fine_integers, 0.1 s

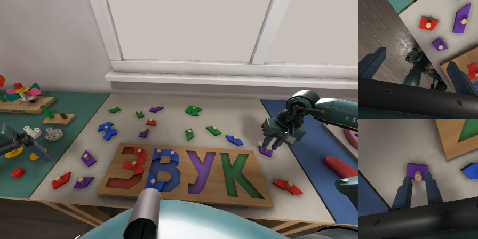R 359 -424 44, 0 0 -100, 42 91 0, 24. L 337 347 169, 0 0 -100, 48 -88 0, 110. Base. Camera 110 -15 489, 71 -14 -69, -19 -98 0
35944,-42450,4388,6818,30630,-62,2387,33739,34674,16947,-30385,-7827,65,11000,0,0,0

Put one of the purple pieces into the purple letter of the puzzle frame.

35884,-42457,2990,6823,30636,-62,2387,33744,34674,16946,-30384,-7828,66,11000,-10,12,0
